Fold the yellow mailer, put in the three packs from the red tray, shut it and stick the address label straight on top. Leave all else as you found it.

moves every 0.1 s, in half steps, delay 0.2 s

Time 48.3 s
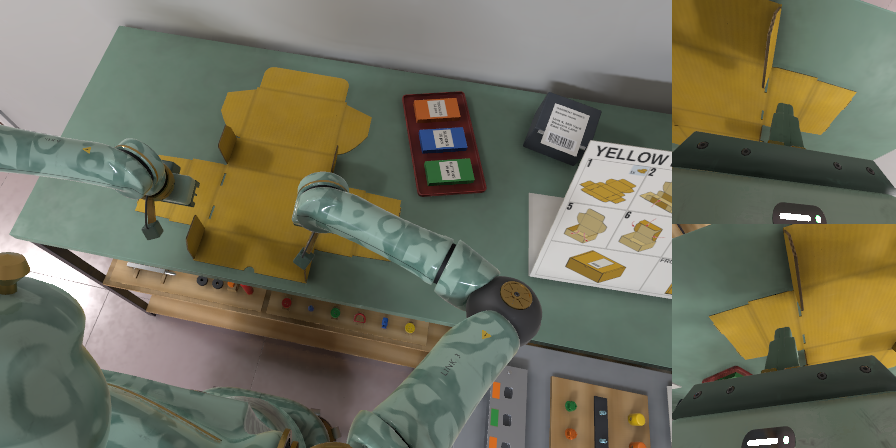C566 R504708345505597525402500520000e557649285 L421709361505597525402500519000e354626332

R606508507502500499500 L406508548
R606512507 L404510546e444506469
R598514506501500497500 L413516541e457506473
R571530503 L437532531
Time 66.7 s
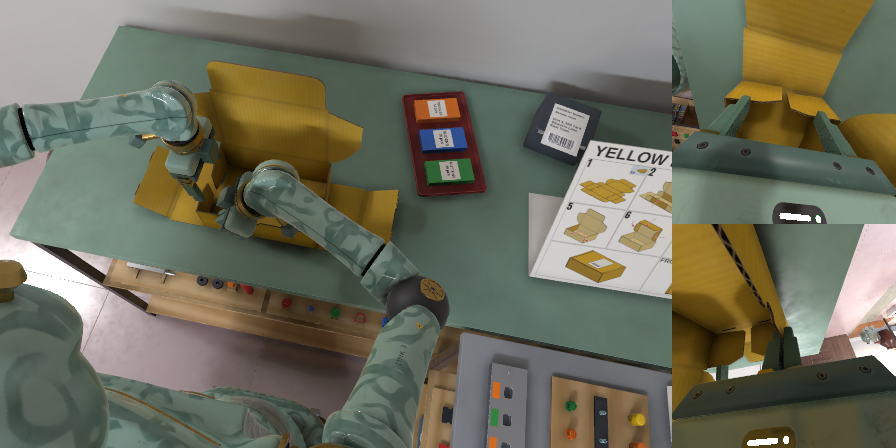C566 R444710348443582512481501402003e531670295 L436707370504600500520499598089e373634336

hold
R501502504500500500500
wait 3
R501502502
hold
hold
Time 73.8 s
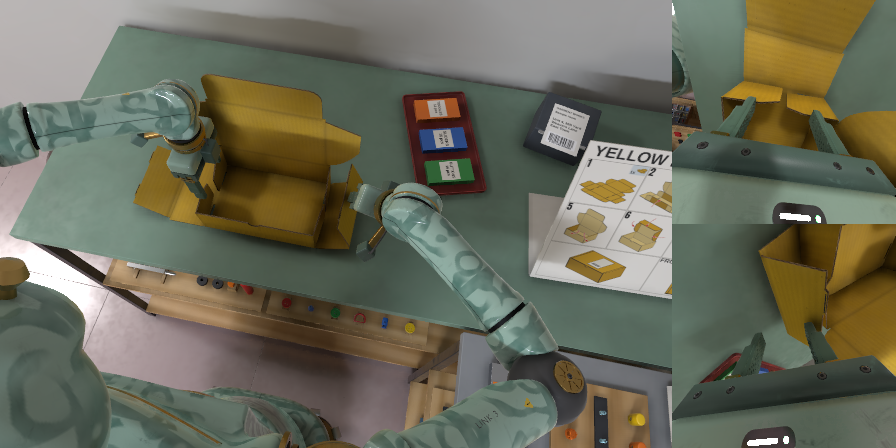C566 R512702355472583549411459519056e567656267 L436708370503600498521501598076e374634336

hold
R481504507503500516500
R463508511508500529500e499514492
R455508511509500533500
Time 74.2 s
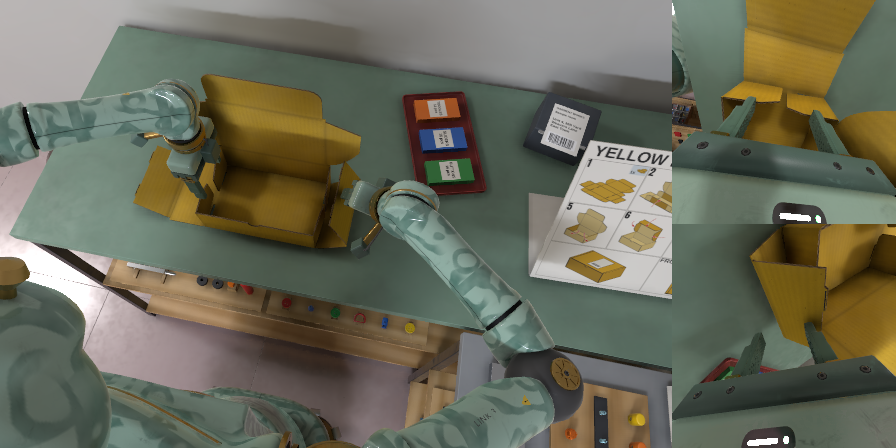C566 R511702355470582549412456518056e567657266 L436708370503600498521501598076e374634336

R453510510506500530500
R449514512
R447514512499500498500
R444516509495498485500
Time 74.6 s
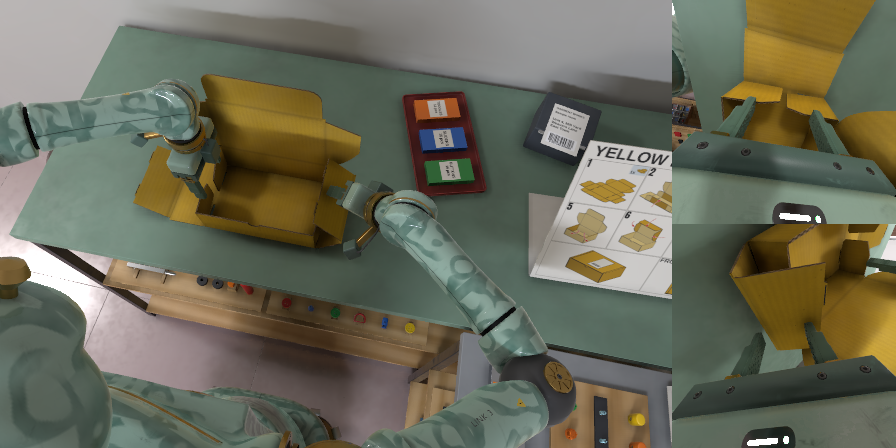C566 R501704357453570553424437516056e565661267 L436708370503600498521501598076e374634336

R441522508492498477500
R450526507489498476500 L500518500
R460530506489498476500
R472538504489498474500
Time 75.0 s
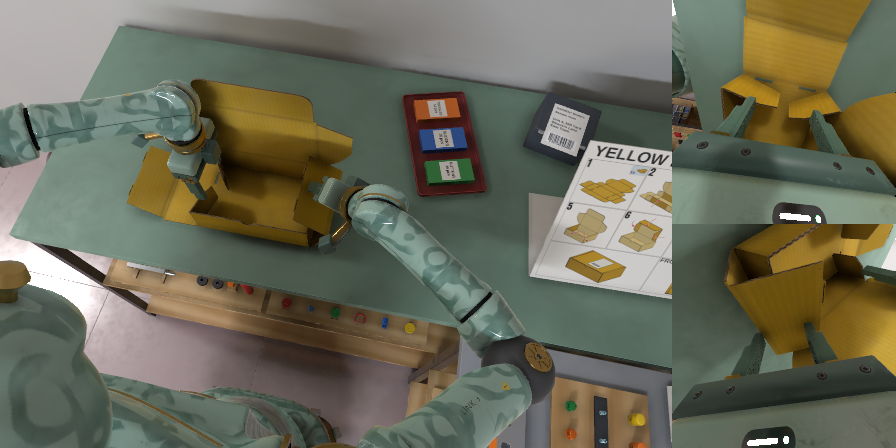C566 R493703359464577553416449517056e559661276 L436708370503600498521501598076e374635336

R479544501489498474500
R483552500488498472500
R485558499488498472500
R487566498486500473500
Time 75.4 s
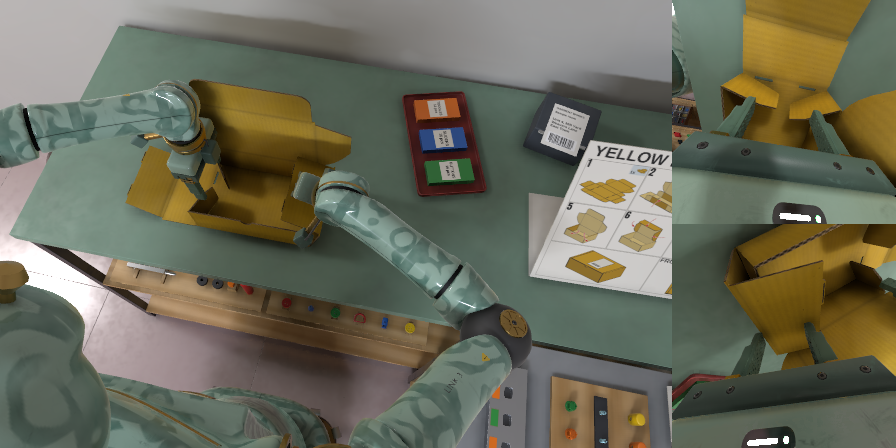C566 R490703360483585549406471519056e552659286 L436708370503600498521501598076e374635336

R498502505499500504500 L499504504500500500500
hold
L501504504
hold
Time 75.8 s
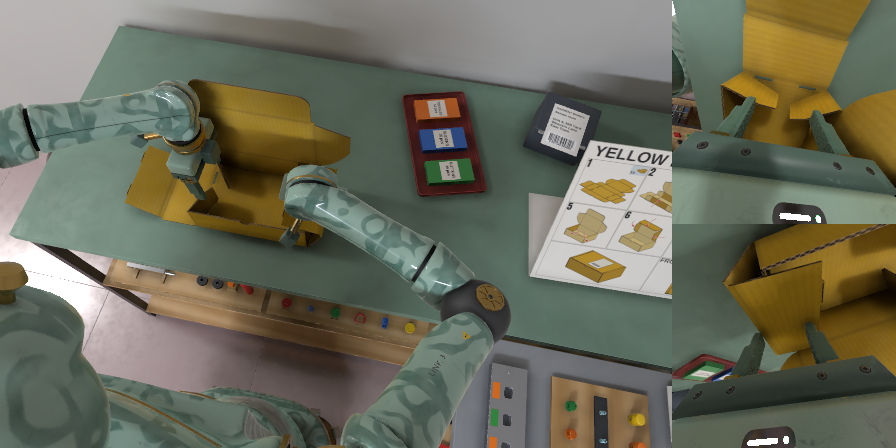C566 R490704360494588547404483520056e550658288 L436708370503600499521501598076e374634336

hold
hold
R503502501495498493534 L499508498497500499500
R507500502491496486500 L496510495
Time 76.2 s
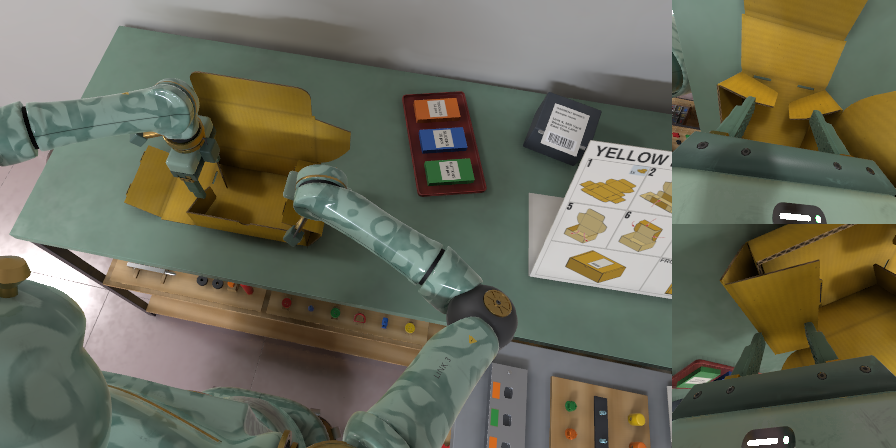C566 R490704360492588548404480520056e551658288 L436708370502600499521501598077e374634336

R515502499492498490500 L494512496496498499500
R524504496 L494516494
R520504495499500498500 L494518494
L491520493498498501500
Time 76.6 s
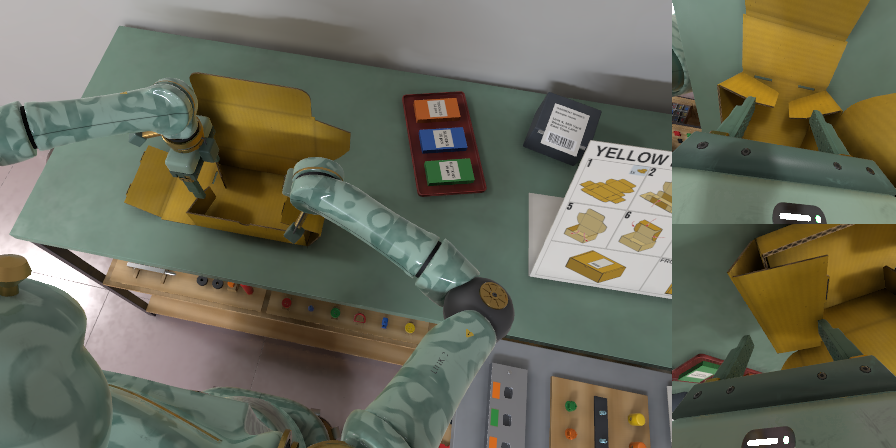C566 R492704360497590543403488519090e550657289 L435708370503600497520502598076e373634336

hold
hold
hold
R501508502502500512500 L492520496
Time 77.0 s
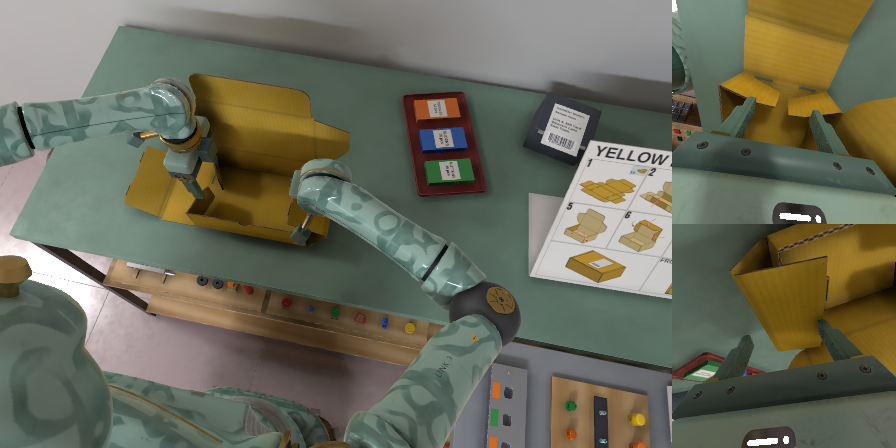C566 R494704360497590544403488519090e551656289 L435708370504600497519502598075e372634336

R501512502504500524500 L489520498
R503514501505500528500 L485522499
R501514502505500526500 L485522501
R501514502507500525500 L484524502
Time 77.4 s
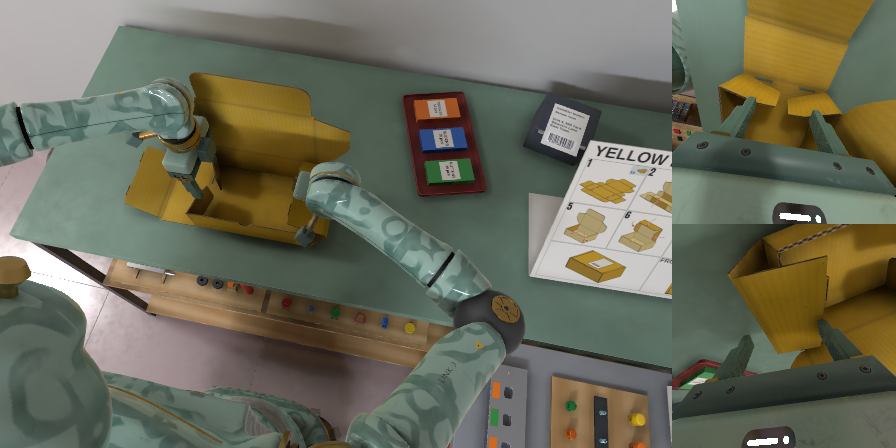C566 R494705360486588545405475518090e555660283 L434707370504600497519502598075e371634336

R501512504507500525500 L484524502
R501508504503502516500
hold
hold
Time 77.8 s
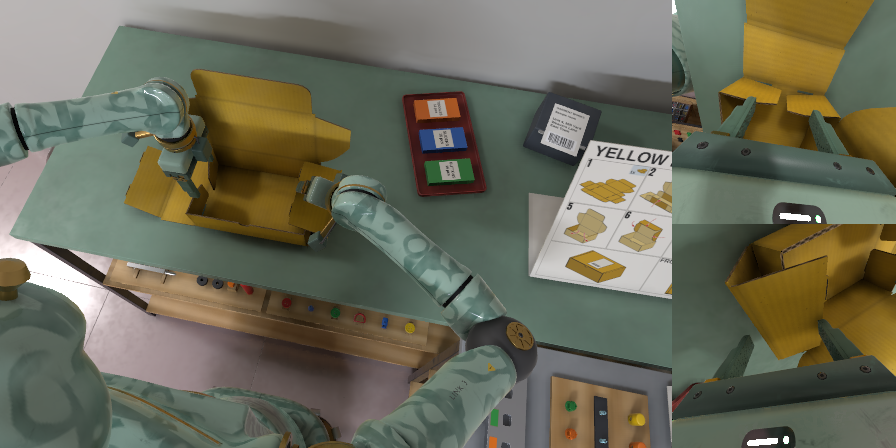C566 R494708360469581549412456517091e558663277 L432707370504600498519502598075e370635336

R499502503499500498466 L492524501
R499500503
L492524501
R499502503
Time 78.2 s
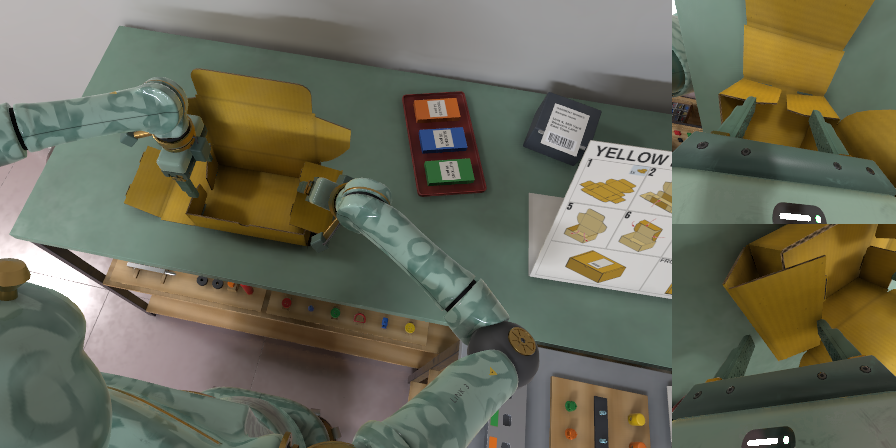C566 R493707360468581550412455517059e558663277 L432707370504600498519502598075e370635336

R497502503
R493502505498500501500
R489502506500500506500 L494524500
R484502508502500512500
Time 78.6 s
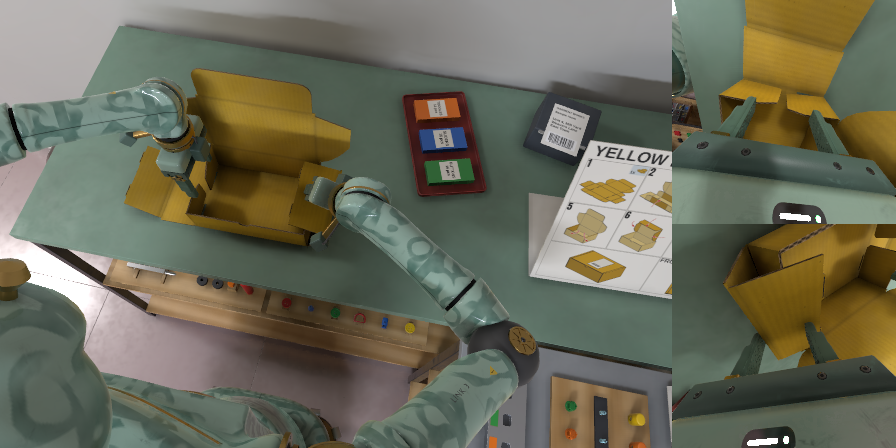C566 R493707360468581549412455517057e558663277 L432707370504600498519501598075e370635336

R480500509503500514500
R475498509502500512500
R473498507
R471500508499500498500
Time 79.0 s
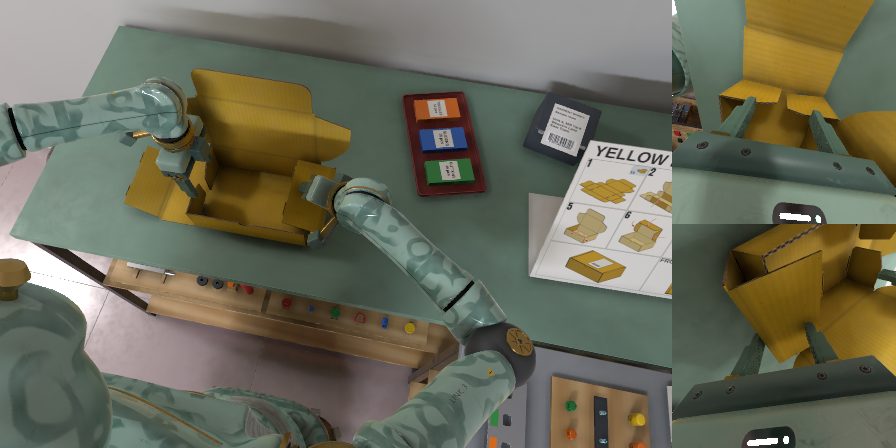C566 R489707361461577550417447516057e557665277 L432707370504600498519501598075e370635336

R473502507498500488500
R479504505496500482500
R487502505
R491502503499498498500
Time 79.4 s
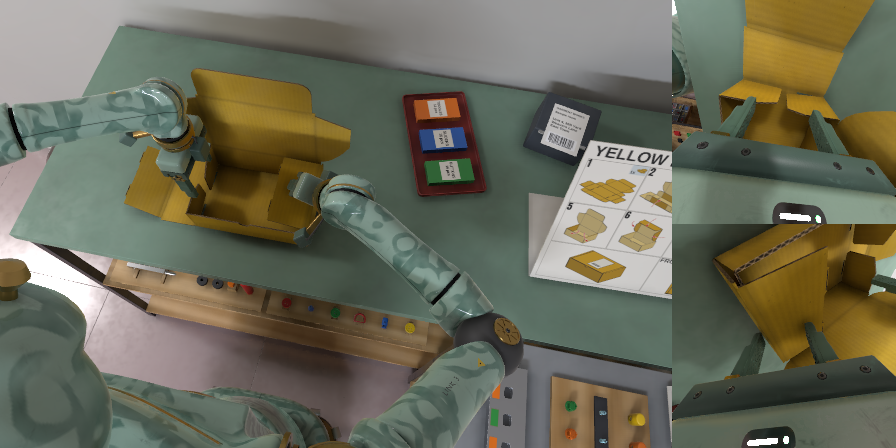C566 R484706362467580550413454517057e553665282 L432707370504600498519501598075e369635336

R492502503500498500500
hold
hold
R492508503495500487500
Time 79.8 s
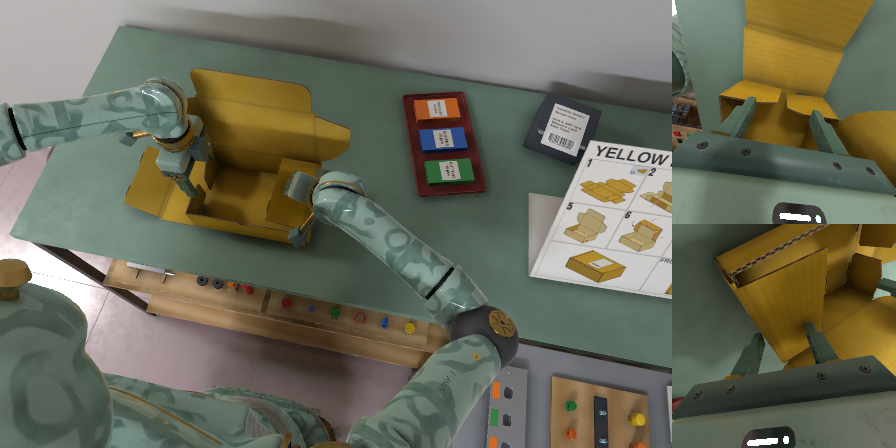C566 R484706362469581549412456517057e552664283 L432707371504600498519501598075e369634336

R492514503493500473500
R491518503493498468500
R491526503493498467500
R494532500491500467500
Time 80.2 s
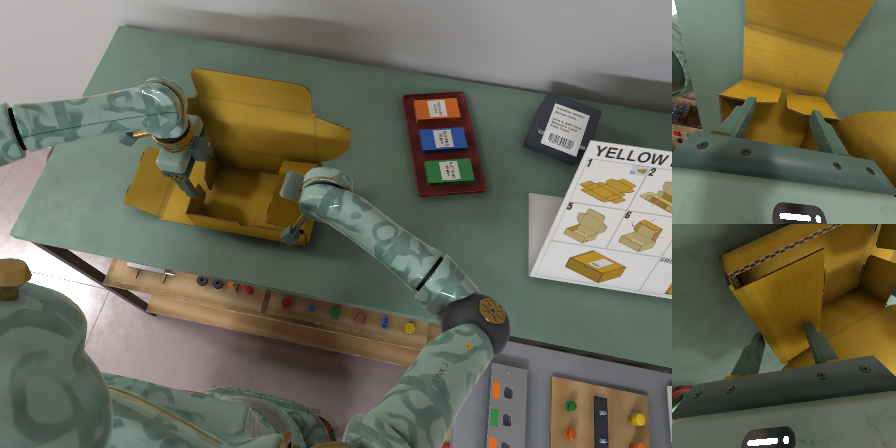C566 R484708362483587547406472518057e548662288 L432707370504600498519501598075e370634336

R499534503494500470500
R517534507503500473500
R533534510511500477500
R532530506508500487500
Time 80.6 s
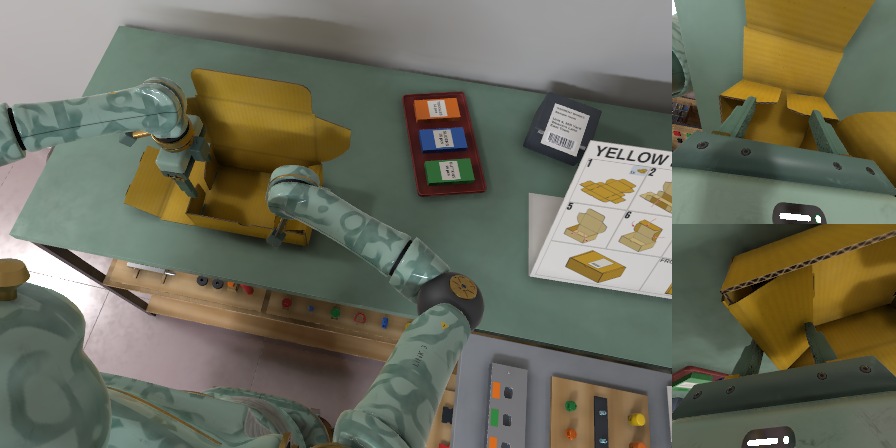C566 R485714362505589545402496519057e541662294 L431707371504600498519501598075e369635336

R518524502
R507516502 L496524499494500502500
hold
R501504504
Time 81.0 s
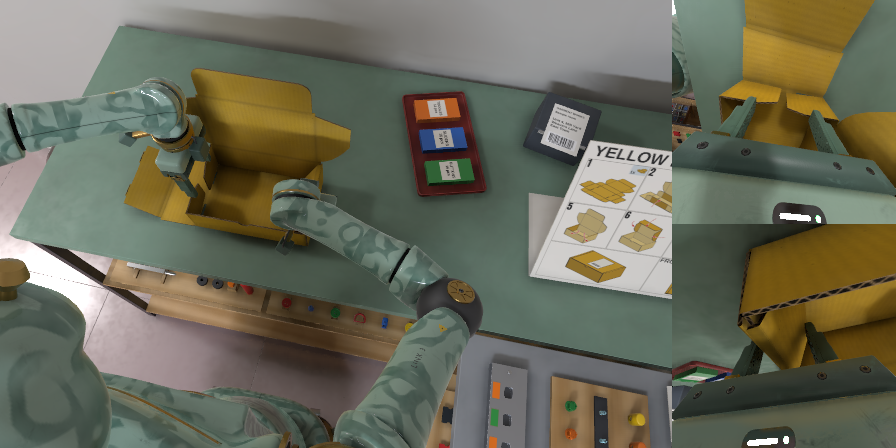C566 R489718363509587549402500519057e541664292 L431707371504600498520501598075e369635336

hold
hold
R501502502502500499460
R501502502502500499460
R501502502499500498460
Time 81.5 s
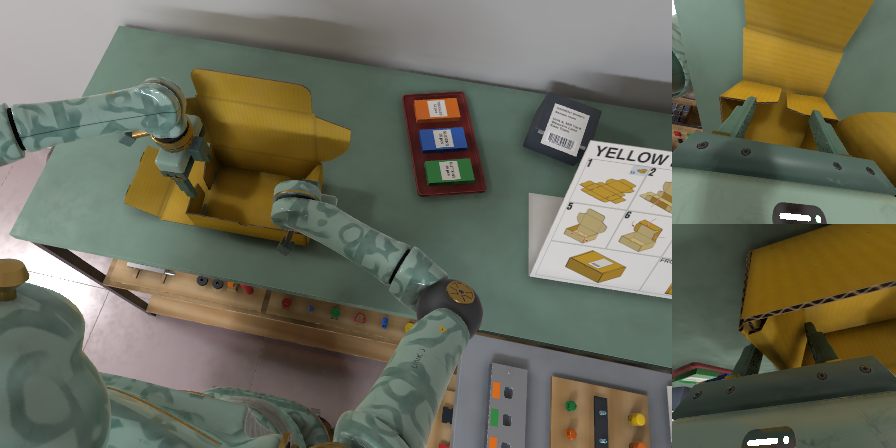C566 R489718363509587549402500519057e542665292 L431707371504600498520501598075e369635336

R505502502497500499474e501492504
hold
hold
R499506503499500496500
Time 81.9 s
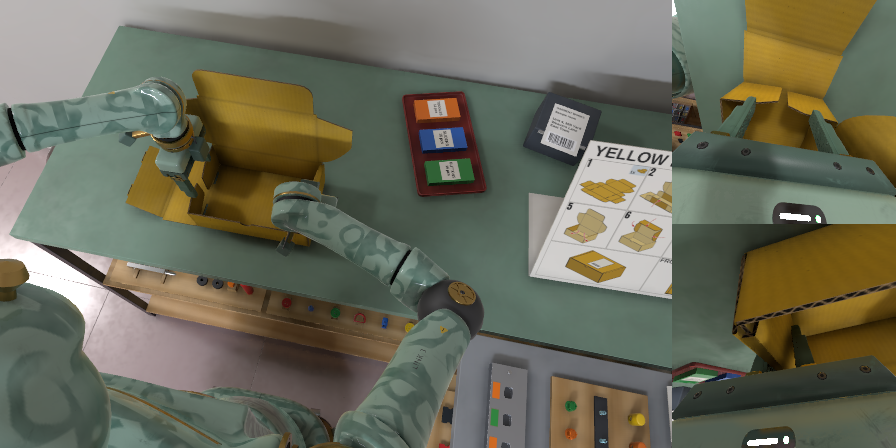C566 R489718363508587549402499519018e542664292 L431707371504600498520502598075e369635336

L497524499
hold
hold
hold
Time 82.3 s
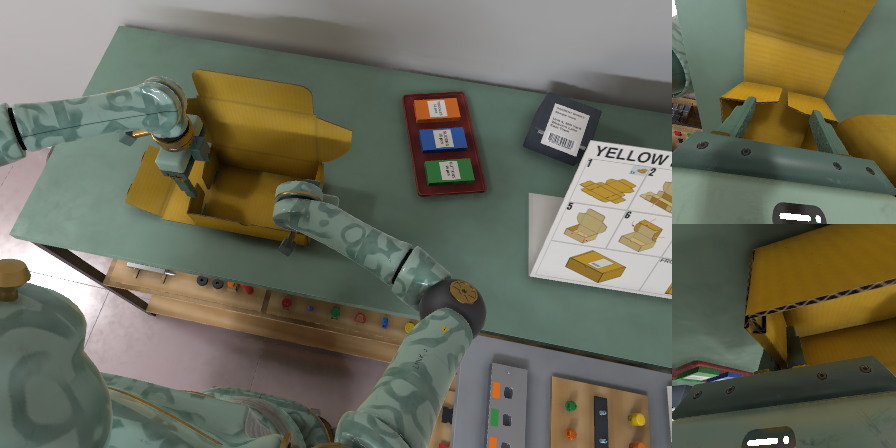C566 R490718363510587549402501519009e542664292 L431707371504600497519502598075e370635336

hold
R496514501501500502508
R498522501
R498532501
R498536501498500501508
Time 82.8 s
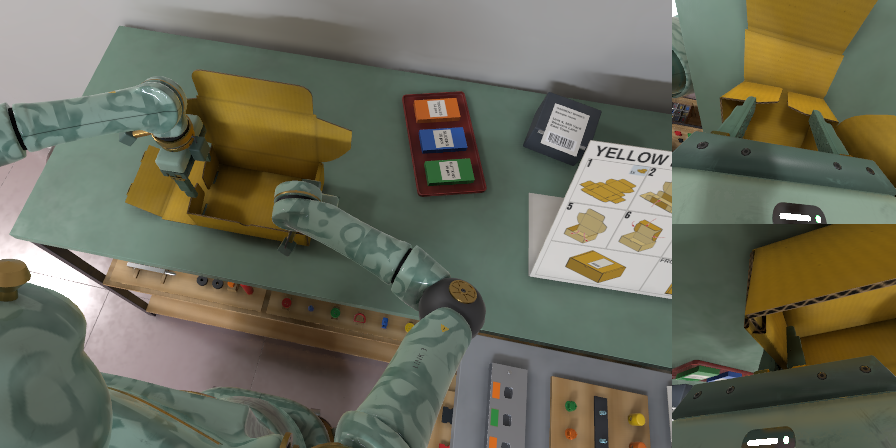C566 R490718363510586549402501519010e542664292 L431707371504600497519502598075e370635336

R498536501
R499534503
R499538503
R499540503502502499500
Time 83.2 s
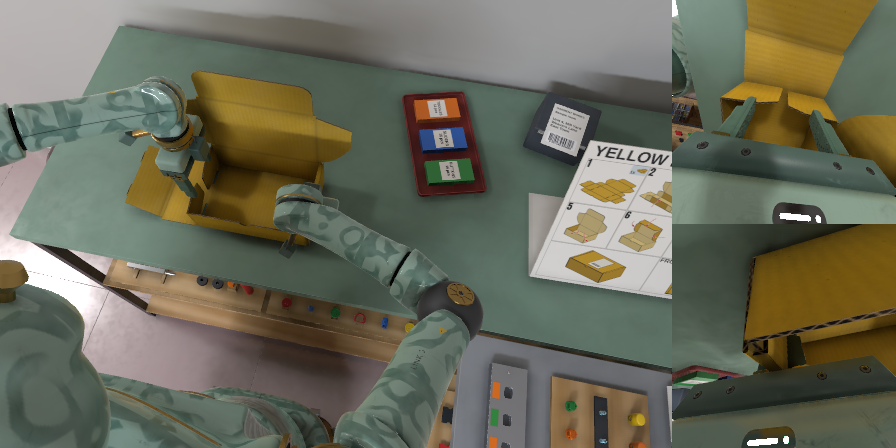C566 R490721362510587548402501518010e541665292 L431707371504600497519502598075e370635336

R507538502500500487500
R513538502500500477500
R513536502501502478500
R511536502504504486508
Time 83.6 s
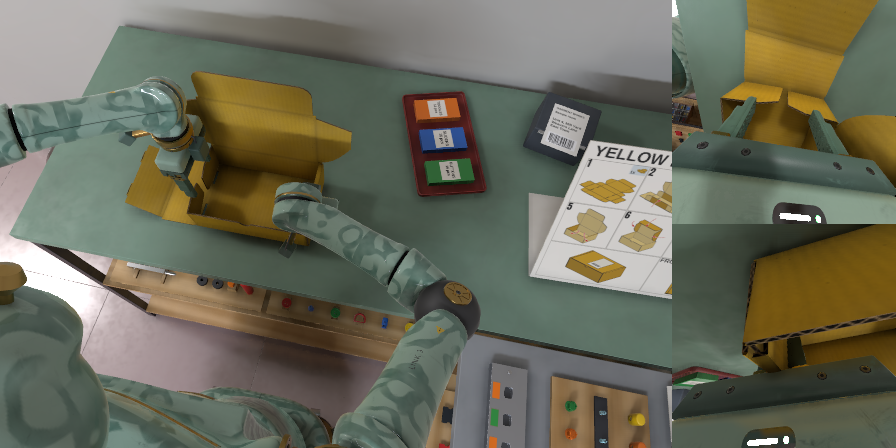C566 R490721362512588546402505517011e540665293 L431707371504600497520502598075e370635336

R503532503504506501500
R498528505508506510500
R498528505508504510500
R499526504508502504508
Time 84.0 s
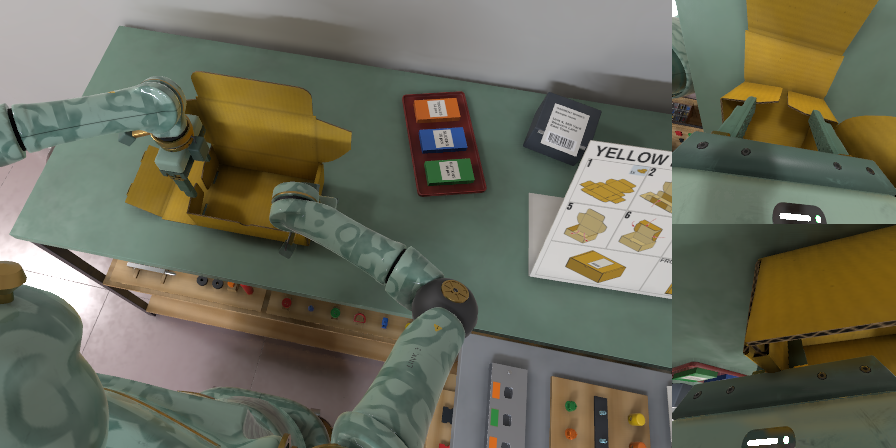C566 R490722362512588546402504518010e541665292 L431707371504600497520502598075e370635336

hold
hold
hold
hold
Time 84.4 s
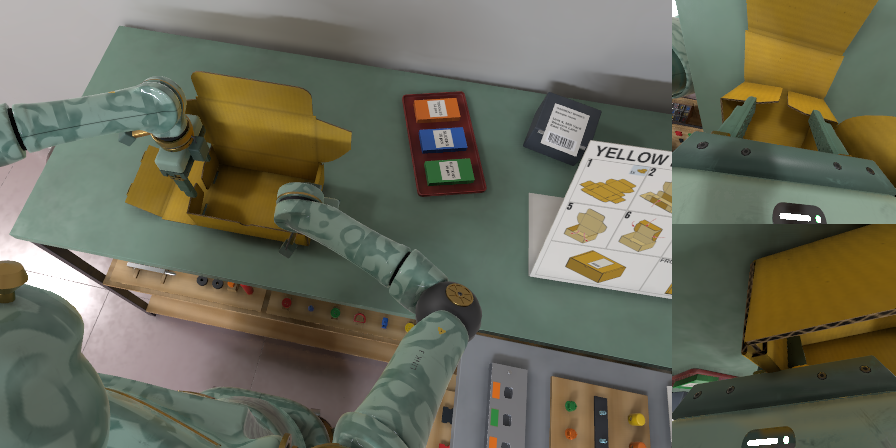C566 R490722362509588547402500519010e541665292 L431707371504600497520502598075e370635336

R499526504506500498490 L504524499498500501481
R501524504 L509524497
hold
L504514494496498501500
L498482494496492499500
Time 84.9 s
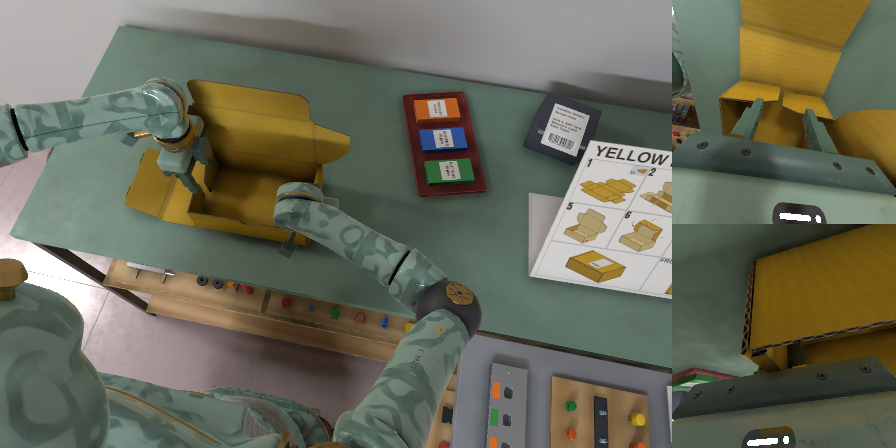C566 R490722362509588547402501518009e541665292 L432708371504600498519501598056e370635336

L492450496497486497500
L486448503502476495500
L480474505504468494500
L479492507504464492500
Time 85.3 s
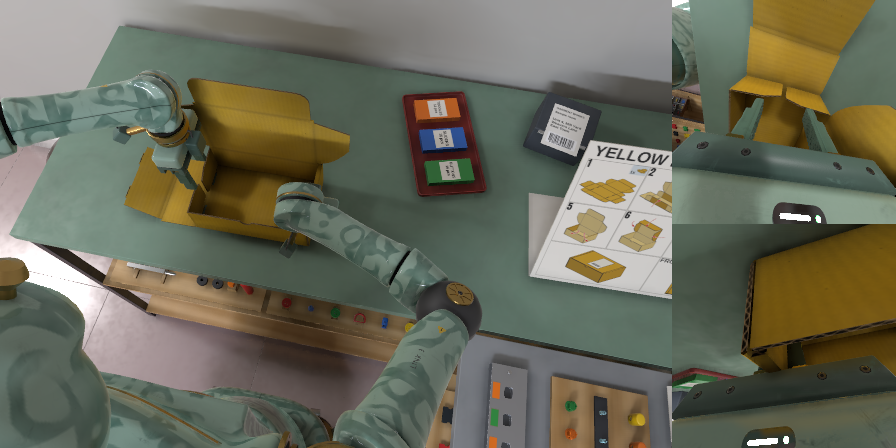C566 R490722362509588547402501518009e541665292 L430700370506600499508500600056e366630335

L479496507504464492500
L479498505504464492500
L477500506506464492500
L477502508506464494500e468490488
